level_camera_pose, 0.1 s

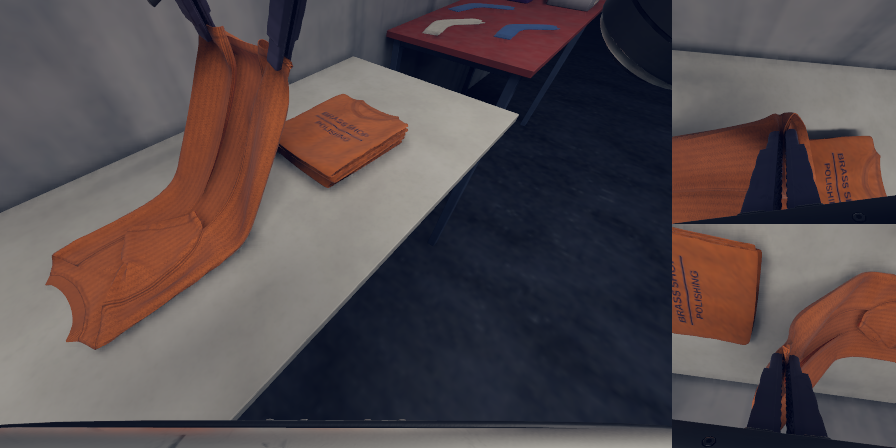R -87 160 453, -33 89 31, -68 0 -73, 6. L -241 162 589, -8 80 59, 61 -43 66, 6. Base. Head 0 52. Camera 488, 0 78 62, 100 0 0
R478540363467589531432500427006 L440540397492580559561457566006 B500500500 E500500

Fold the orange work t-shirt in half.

R478540363467589531432500427007 L440540397492580560561456566007
